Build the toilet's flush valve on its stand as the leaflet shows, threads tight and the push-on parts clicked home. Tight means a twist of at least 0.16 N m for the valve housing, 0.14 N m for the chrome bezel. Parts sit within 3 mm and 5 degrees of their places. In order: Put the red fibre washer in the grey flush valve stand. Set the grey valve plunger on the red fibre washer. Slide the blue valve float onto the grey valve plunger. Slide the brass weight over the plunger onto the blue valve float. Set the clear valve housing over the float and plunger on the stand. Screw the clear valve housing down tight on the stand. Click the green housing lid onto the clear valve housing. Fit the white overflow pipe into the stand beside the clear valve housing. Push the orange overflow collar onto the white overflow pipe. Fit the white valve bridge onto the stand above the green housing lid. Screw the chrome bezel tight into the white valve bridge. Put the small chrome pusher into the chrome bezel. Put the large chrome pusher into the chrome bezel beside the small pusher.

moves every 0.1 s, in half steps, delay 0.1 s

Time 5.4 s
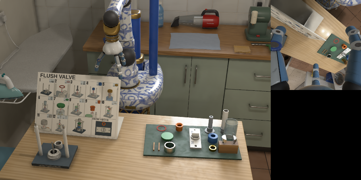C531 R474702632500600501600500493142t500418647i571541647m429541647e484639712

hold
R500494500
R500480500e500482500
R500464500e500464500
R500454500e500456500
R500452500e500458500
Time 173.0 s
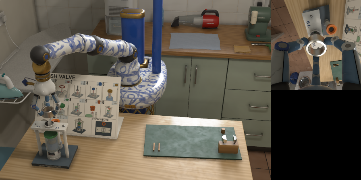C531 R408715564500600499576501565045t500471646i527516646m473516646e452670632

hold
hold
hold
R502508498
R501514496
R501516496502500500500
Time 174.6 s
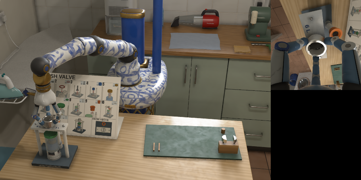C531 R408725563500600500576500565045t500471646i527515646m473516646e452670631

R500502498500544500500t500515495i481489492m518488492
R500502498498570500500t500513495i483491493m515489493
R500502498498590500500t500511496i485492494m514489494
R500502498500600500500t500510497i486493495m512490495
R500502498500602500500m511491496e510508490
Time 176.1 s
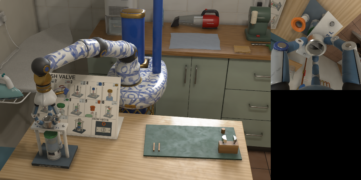C531 R408726563499600500500500400047t500468647i527515646m472515646e456671628

R500502498500602498500
R500504498500602500500
R500504498498600500500e510506490
R500502498498600500500
R500502498498600500500i491495497m511494497
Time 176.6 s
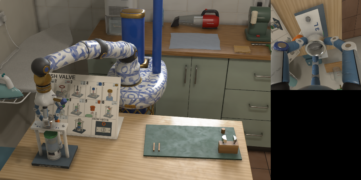C531 R408726563500600500414500450047t500469646i526515646m472515646e457673627

R500504498498600498500
R500504498498602498500
R500504498500600500500
R500504498500600500500
R500504498498600500500
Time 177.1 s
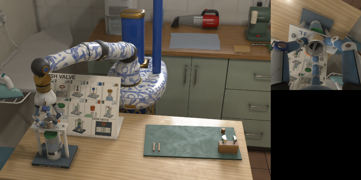C531 R408726563500600500409500541047t500469646i526516646m472516646e458674626

R500502498498600500500i491493497
R502504498498600500500
R502504498498600500500
R502504498498598498500
R502504498500580498500
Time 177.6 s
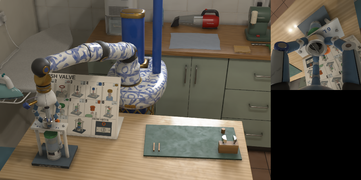C531 R408726563499600500479500598047t500470646i528515646m473516646e459675625

R502504498500558500500
R502504498500530500500
R502504498500510500500i488495497m509491497
hold
hold
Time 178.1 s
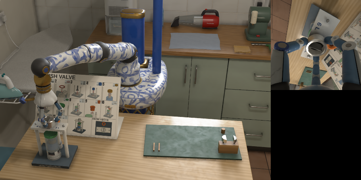C531 R408726563500600500525500597046t500470646i528515646m473517646e459676625

Rt500506498i491496497m507494498
R502506498t500502499i497498499m502498499
Rt500499500i501500500m500501500
R502504498500496500500t500499500i501501500m499501500
R502504498500478500500t500498500i501501500m498501500e507502495
R500502500500454500500t500498500i502501500m498501500
R500500500500428500500t500495500i503501500m496502500
